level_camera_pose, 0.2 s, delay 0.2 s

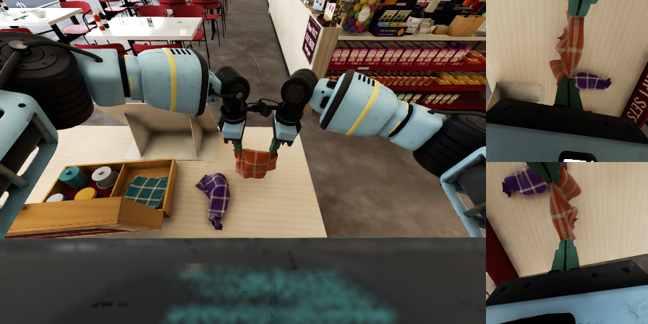R 98 421 388, -16 99 -1, 3 1 100, 2. L -15 422 394, 7 100 0, -16 1 -99, 2. Base. Head 0 52. Camera 623, 0 78 62, 100 0 0
R524605347484599499503501600002 L496605349507600500484501401002 B500500500 E500500

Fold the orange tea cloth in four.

R529613344485599500505501600001 L501613346506600500479501402000 E499500
